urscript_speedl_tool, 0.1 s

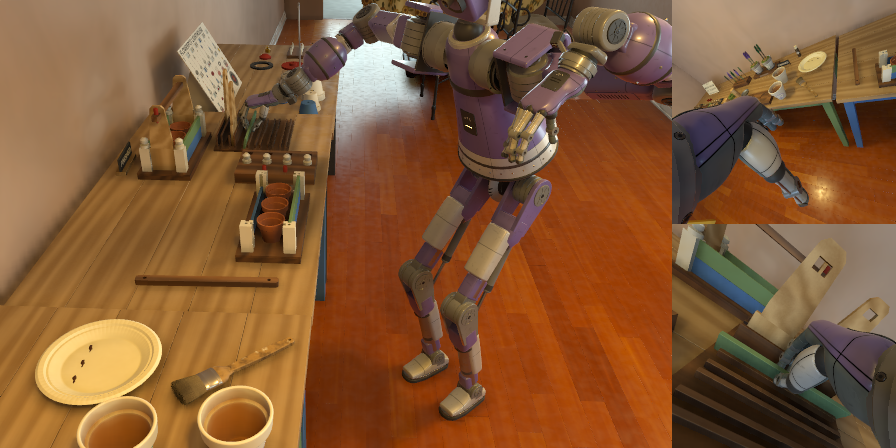R -271 823 1930, -31 95 1, -95 -31 3, 3, tips 16 39 124, 22 57 124, 4 58 123, -12 63 121. L 356 471 1036, 0 100 0, 83 0 55, 96, tips 15 12 123, 21 -106 124, 4 -106 125, -13 -107 122. Base. Camera 1663, 1 53 85, 100 -1 0

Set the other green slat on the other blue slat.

speedl(in_tool([0.000, 0.000, 0.000, 0.00, 0.00, 0.00]), a=5) # right
rq_move(255) # right
set_thumb([0.000, 0.000, 0.000]) # right
set_index([0.000, 0.000, 0.000]) # right
set_middle([0.000, 0.000, 0.000]) # right
set_ring([0.000, 0.000, 0.000]) # right
speedl(in_tool([0.000, 0.000, 0.000, 0.00, 0.00, 0.00]), a=5) # left
rq_move(0) # left
set_thumb([0.000, 0.000, 0.000]) # left
set_index([0.000, 0.000, 0.000]) # left
set_middle([0.000, 0.000, 0.000]) # left
set_ring([0.000, 0.000, 0.000]) # left
set_base([0.000, 0.000, 0.00])
